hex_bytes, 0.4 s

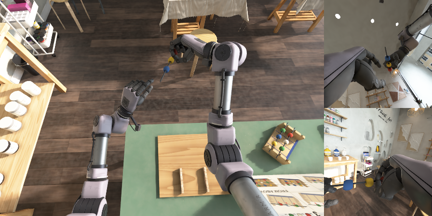R 41 466 449, -65 76 8, -42 -44 79, 0, tips 15 38 108, 21 50 110, 5 44 70, -11 40 61, -27 39 56. L -50 534 360, 67 1 75, 0 100 -1, 23, tips 15 -20 125, 23 -73 126, 5 -44 74, -11 -40 66, -27 -38 59. Base. Head 0 65. Camera 857, 0 90 43, 100 0 0

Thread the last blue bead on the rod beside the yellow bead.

49870E8556EE620AE5FFF800800800800800800800800800800800800800800800800800800800800800C25800800800800800800800800800800800800800800800800800800800800
